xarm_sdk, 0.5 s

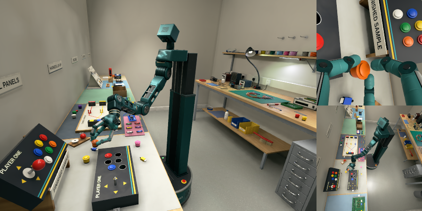R 666 352 115, 79 34 -51, 58 -69 43, 26, tips 0 -26 152, 10 6 147, -22 13 151. Base. Camera 743 1122 553, -46 -82 -33, -88 48 4
arm.set_servo_cartesian([665.7, 352.0, 115.5, 140.1, -48.0, 72.0])
arm.set_gripper_position(147)
arm.move_thumb(0.0, -26.0, 151.6)
arm.move_index(10.3, 5.9, 146.8)
arm.move_middle(-21.9, 12.7, 151.1)
base.move(0.0, 0.0, 0.0)

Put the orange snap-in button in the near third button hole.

arm.set_servo_cartesian([582.7, 427.4, 120.2, 140.7, -48.2, 80.1])
arm.set_gripper_position(62)
arm.move_thumb(0.0, -16.7, 148.4)
arm.move_index(9.5, 5.5, 147.1)
arm.move_middle(-11.7, 6.7, 146.2)
